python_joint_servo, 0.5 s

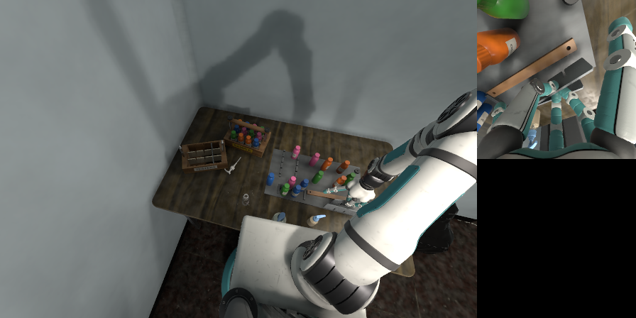R joints 33 42 119 -10 25 152, 394 -235 72, -13 -1 -99, -99 -9 13, 2, tips 0 -7 146, 105 -34 136, 6 7 146, -6 7 147, -103 -34 137. Torso joints 742. Base. Camera 10 198 923, 51 10 -86, 20 -98 0
arm.servo_j([0.569, 0.742, 2.078, -0.183, 0.429, 2.653])
arm.gripper.move(0.002)
arm.move_thumb(0.000, -0.007, 0.146)
arm.move_index(0.105, -0.034, 0.136)
arm.move_middle(0.006, 0.007, 0.146)
arm.move_ring(-0.006, 0.007, 0.147)
arm.move_little(-0.103, -0.034, 0.137)
torso.move(0.742)
base.move(0.000, 0.000, 0.000)

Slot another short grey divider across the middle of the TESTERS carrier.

arm.servo_j([0.467, 0.418, 2.290, -0.006, 0.431, 2.439])
arm.gripper.move(0.000)
arm.move_thumb(0.000, 0.005, 0.138)
arm.move_index(0.092, -0.030, 0.144)
arm.move_middle(-0.002, -0.003, 0.138)
arm.move_ring(0.003, -0.005, 0.138)
arm.move_little(-0.094, -0.031, 0.143)
